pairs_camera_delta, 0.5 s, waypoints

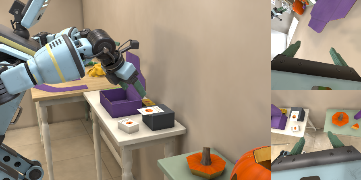R -7 -2 1007, 44 62 65, 66 27 -70, 79. L -136 -266 1703, 74 27 -62, 63 5 77, 101. Base. Camera 584, -2 -95 -30

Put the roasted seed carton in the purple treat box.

R: position x=+73 y=+20 z=+123 rotation rx=-0.9 ry=-20.1 rz=-13.2 grip=-4 | L: position x=+30 y=+20 z=+51 rotation rx=-27.5 ry=-33.4 rz=+5.2 grip=-3 | base forward=+0 left=+0 turn_left=+0.0
